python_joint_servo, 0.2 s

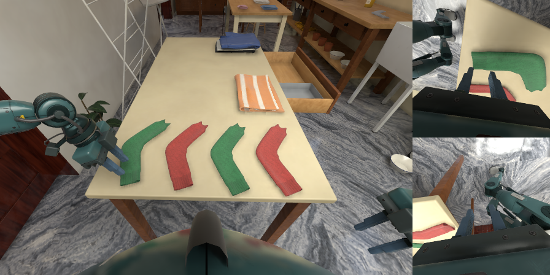R joints -47 57 42 132 -93 93 -76, 231 -355 201, -3 35 -94, -100 -9 0, 35. L joints 97 65 -112 112 -80 60 -45, 414 241 215, 3 -32 -95, 100 7 1, 35. Torso joints 378. Base. Head 0 46. Camera 110 0 639, 70 0 -72, 0 -100 0
right.servo_j([-0.816, 0.997, 0.725, 2.300, -1.625, 1.615, -1.332])
right.gripper.move(0.035)
left.servo_j([1.696, 1.141, -1.963, 1.957, -1.396, 1.045, -0.778])
left.gripper.move(0.035)
torso.move(0.378)
base.move(0.000, 0.000, 0.000)
head.move(0.001, 0.800)

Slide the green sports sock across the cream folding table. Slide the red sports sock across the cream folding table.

right.servo_j([-0.719, 1.003, 0.642, 2.281, -1.622, 1.625, -1.306])
left.servo_j([1.695, 1.141, -1.963, 1.956, -1.397, 1.043, -0.778])
head.move(0.003, 0.799)
